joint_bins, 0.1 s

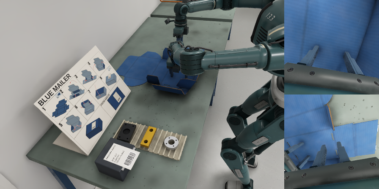R joints 76 30 -74 83 82 -91 51, 524 -125 104, 0 13 -99, 0 -99 -13, 30. L joints 88 23 -110 88 95 -58 -27, 476 39 16, 0 -21 -98, -100 -1 0, 70. Torso joints 415. Base. Camera 195 972 773, 37 -65 -67, -91 -40 -11

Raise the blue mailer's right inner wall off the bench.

125 140 129 139 128 128 126 162 128 128 128 128 128 128 128 163 128 128 128 128
